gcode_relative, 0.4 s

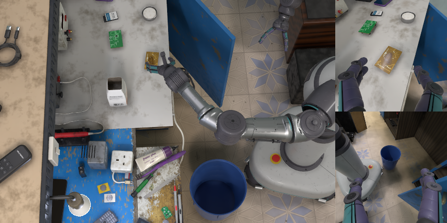R 310 -73 722, -26 74 -62, 88 45 17, 83, tips 0 -50 96, 8 49 97, -8 49 97. L 533 298 830, 73 -27 -63, -43 -89 -12, 70, tips 0 41 96, 8 -40 97, -8 -40 97. Camera -49 838 2367, 27 -26 -93, -74 -67 -2

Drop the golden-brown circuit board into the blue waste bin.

T2 G91 G1 X8.5 Y6.9 Z-10.7 A-2.9 B-7.2 C-4.9 S70.6
